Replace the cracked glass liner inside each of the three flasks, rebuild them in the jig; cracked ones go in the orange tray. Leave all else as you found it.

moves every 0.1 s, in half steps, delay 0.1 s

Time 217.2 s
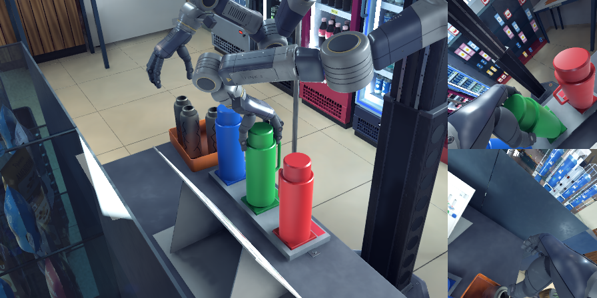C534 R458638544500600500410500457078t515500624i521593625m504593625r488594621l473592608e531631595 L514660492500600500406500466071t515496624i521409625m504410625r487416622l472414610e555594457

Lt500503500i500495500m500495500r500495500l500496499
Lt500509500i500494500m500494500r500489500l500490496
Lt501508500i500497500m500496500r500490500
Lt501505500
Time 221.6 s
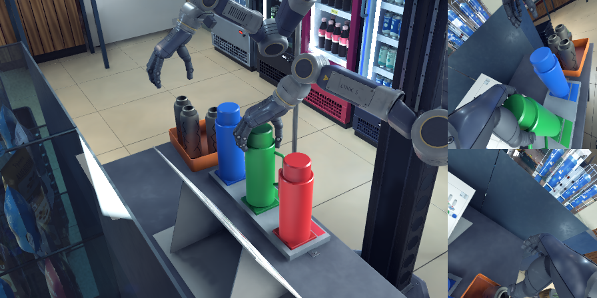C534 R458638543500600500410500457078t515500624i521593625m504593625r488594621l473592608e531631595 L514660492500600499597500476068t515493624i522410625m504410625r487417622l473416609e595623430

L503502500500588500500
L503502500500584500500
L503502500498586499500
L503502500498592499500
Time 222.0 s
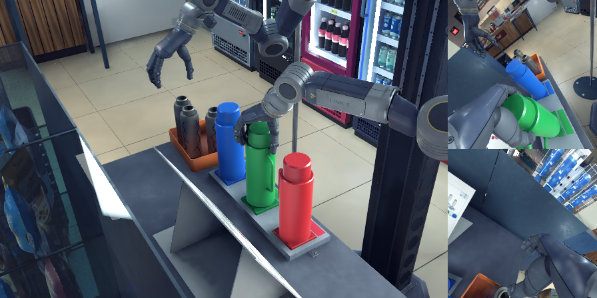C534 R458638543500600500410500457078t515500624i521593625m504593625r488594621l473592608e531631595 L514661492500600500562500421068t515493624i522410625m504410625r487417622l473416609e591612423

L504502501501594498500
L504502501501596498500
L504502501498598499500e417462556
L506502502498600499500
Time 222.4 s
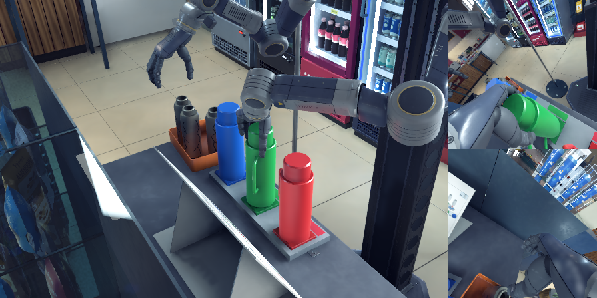C534 R458638543500600500410500457078t515500624i521593625m504593625r488594621l473592608e531631595 L514661492499600500496500400068t514493624i522410625m504410626r487417622l473416609e577607430

L507502500498600499500t503475498
L507500500498600499500
L507500500498592499500e442464587
L507500500498576499500
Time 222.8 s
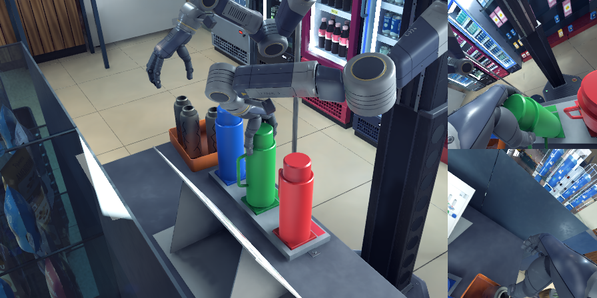C534 R458638544500600500410500457078t515500624i521593625m504593625r488594621l473592608e531631595 L514661492499600500429499429068t515494624i522410625m504411626r487417622l473416609e561599446

L508500499498554499500t501486499i499508500m500504499
L508500499500530497500t499500500i500499500m500499500
L506500499501514498500t500501500i500498500m500498500r500498500l500498500
L506500499500504500500t500502500i500497500m500497500r500497500l500497500
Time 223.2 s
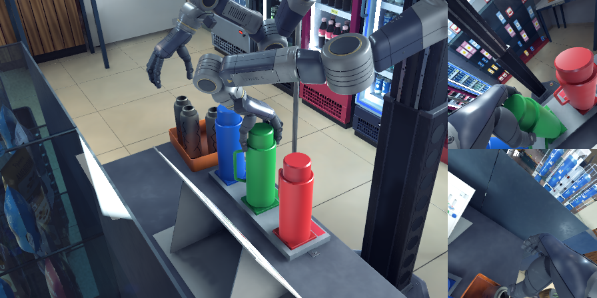C534 R458638544500600500410500457078t515500624i521593625m504593625r488594621l473592608e531631595 L514661492500600500407500464070t515495624i521410625m503411625r487417622l473416609e555595457

Lt500502500i500496500m500496500r500495500l500496500
Lt500508500i500492500m500492500r500488500l501493499
Lt500508500i500495500m500494500r500488500l500492498
Lt500505500l500492497
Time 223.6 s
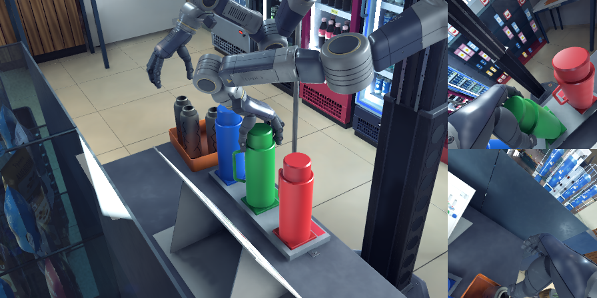C534 R458638543500600500410500457078t515500624i521593625m504593625r488594621l473592608e531631595 L514661492500600500406500466080t515500624i521405625m503406626r487411622l473411609e555595457

Lt500501500l499494498
L503496500500492500500t500498500m501500500
L503490500500478500500
L503490500500452500500e519504457
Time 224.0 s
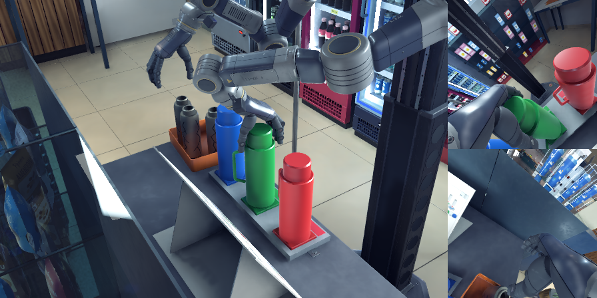C534 R458638544500600500410500457078t515500624i521593625m504593625r488594621l473592608e531631595 L514661492500600500407500464088t515505624i521403625m504403626r487403622l472403606e555595457

L504494498499422502500e534518429
L505498496500402500500
L504498498502396501500e570540413
L504498501502396501500
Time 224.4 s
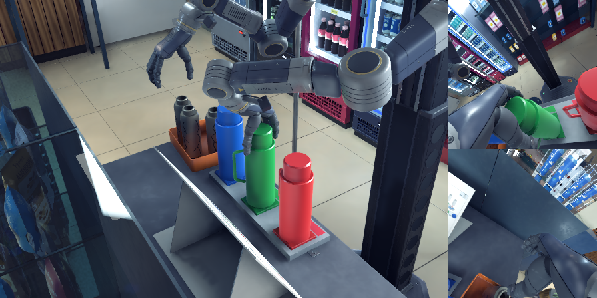C534 R458638544500600500410500457078t515500624i521593625m504593625r488594621l473592608e531631595 L514660492500600499438500421086t515504624i521403625m504403626r487403622l472402606e563599443

L504498501502398501500e581536432
L503498502500400500500
L504498501500402500500
L504500501502406501500
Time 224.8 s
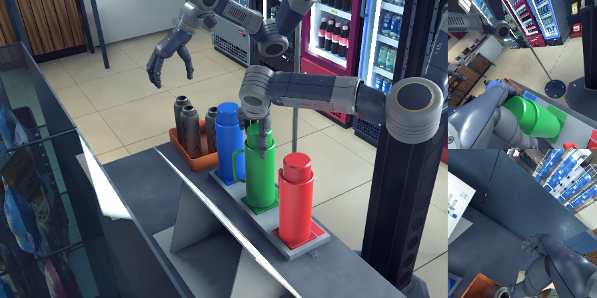C534 R458638543500600500410500457078t515500624i521593625m504593625r488594621l473592608e531631595 L514660492500600499512499401086t515504624i521403625m504403626r487403622l472402606e580607427

L503500500500410500500e553538491
L503500500500414500500
L502498501500412500500
L502498501500410500500
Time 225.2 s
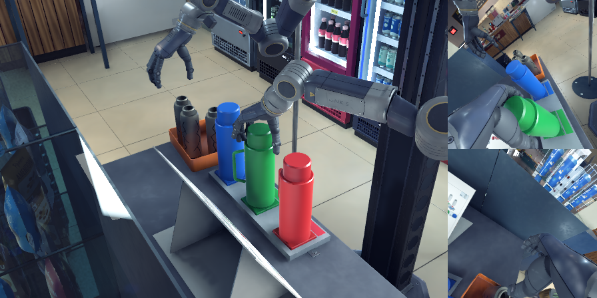C534 R458638543500600500410500457078t515500624i521593625m504593625r488594621l473592608e531631595 L514660492500600500573500431086t515504624i521402625m504403626r487403622l472402606e592615424

L502500501500406500500
L503500500500402500500
L501500498497398500500
L501500498497396500500e449522574
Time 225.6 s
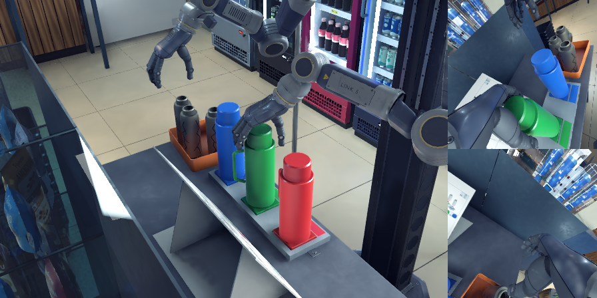C534 R458638543500600500410500457078t515500624i521593625m504593625r488594621l473592608e531631595 L514659492500600501600500496086t515504624i521402625m504403626r487403622l472402606e594625434

L504502498498394499500
L504502498498396499500t500498500i500501500l500498499e436498579
L504504501498414499500t500494500i500505500m500504500r500505500l500501501
L504506501498442499500t500494500
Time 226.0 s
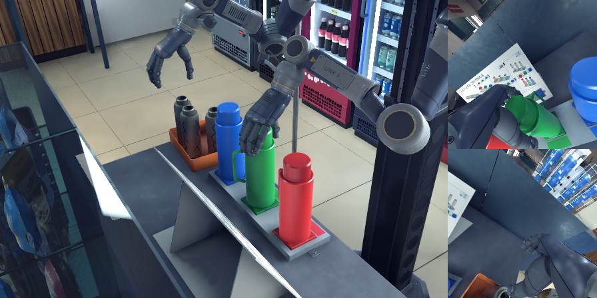C534 R458638544500600500410500457078t515500624i521593625m504593625r488594621l473592608e531631595 L514660492499600501573500568086t515503624i521403625m504403626r487403622l472402605e582628451

L506506499498468499500t500494500i500505500m500504500r500505500
L506504499498488499500t500494500i500505500m500505500r500505500l500505502
Lt500494500i499500500m500505500r500505500l500505502
Lt500499500m500505500r500505500l500505502
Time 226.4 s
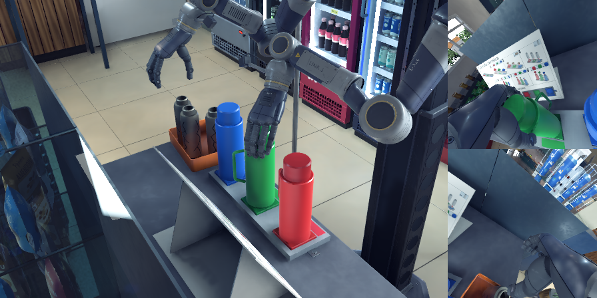C534 R458638544500600500410500457078t515500624i521593625m504593625r488594621l473592608e531631595 L514661492499600500550500586074t515496624i522408625m504408626r487409622l472405607e578628458

Lt500494500i499504500m500501499l500503501
Lt500485500i500510501m500503500
Lt501475498i500515500m500505499
L501500498t501474498i500515500m500507500
Li500517500m500508500r500502500l500501500
